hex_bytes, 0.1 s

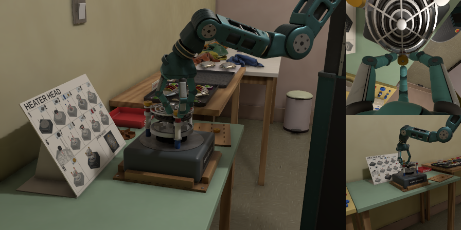R 19 313 1043, 1 100 0, 95 -1 -32, 33, tips 0 -25 152, 21 12 152, -22 12 152. Base. Camera 517, 0 30 95, 100 -1 0

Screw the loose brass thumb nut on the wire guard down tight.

8068008018198006C6C72800800800800800800800800800800800800
